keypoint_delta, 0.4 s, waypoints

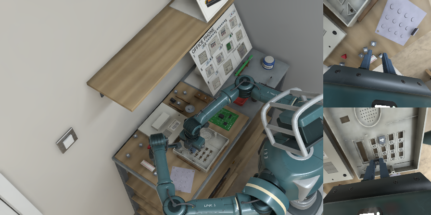R 26 1584 843, -1 100 1, 80 1 -60, 14. L -118 1552 757, 0 100 0, -3 0 -100, 30. Base. Camera 1639, -6 82 57, 100 8 0

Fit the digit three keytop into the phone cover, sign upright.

R500508499504499497496499503 L500500500 B500500500
